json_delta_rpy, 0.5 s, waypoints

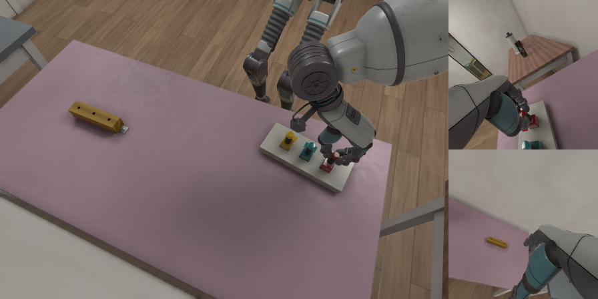R 624 -310 409, 0 0 -100, 100 0 0, 119, tips 21 -14 152, 30 130 154, 6 130 155. L 631 436 88, -1 4 -100, 32 -95 -4, 7, tips 22 -43 152, 34 -72 154, 9 -70 154. Camera 1023 396 648, -37 -29 -88, -60 80 -1

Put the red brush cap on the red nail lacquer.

{"right": {"position": {"x": 0.6, "y": 0.7, "z": 0.0}, "thumb": {"thumb_x": -0.1, "thumb_y": 0.0, "thumb_z": 0.0}}, "left": {"position": {"x": 1.0, "y": 0.4, "z": -5.9}, "grip": 0.00, "thumb": {"thumb_x": 2.4, "thumb_y": -16.5, "thumb_z": -5.7}, "index": {"index_x": -1.8, "index_y": 9.4, "index_z": -3.2}, "middle": {"middle_x": -1.1, "middle_y": 6.6, "middle_z": -3.7}}}
